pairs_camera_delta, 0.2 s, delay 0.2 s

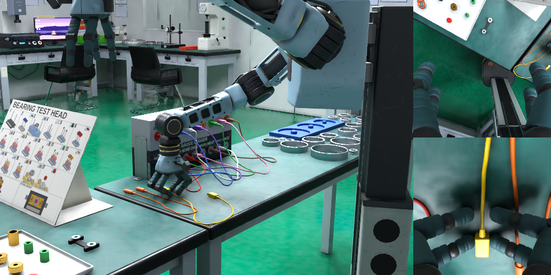R -108 179 1565, 1 98 22, -76 15 -64, 15, tips 19 -16 109, 19 16 109, -19 16 109, -19 -16 109. L -238 -167 1084, 0 97 24, 20 -23 95, 112, tips 19 66 131, 19 -66 131, -19 -66 131, -19 66 131. Base. Camera 538, 0 -97 -24

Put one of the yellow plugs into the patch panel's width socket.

R: position x=+1 y=+4 z=+2 rotation rx=+0.0 ry=+0.1 rz=-0.1 grip=-15 thumb thumb_x=+0 thumb_y=+8 thumb_z=+0 index index_x=+0 index_y=-8 index_z=+0 middle middle_x=+0 middle_y=+0 middle_z=+1 ring ring_x=+0 ring_y=-1 ring_z=+1 | L: position x=+0 y=+0 z=+0 | base forward=+0 left=+0 turn_left=+0.0
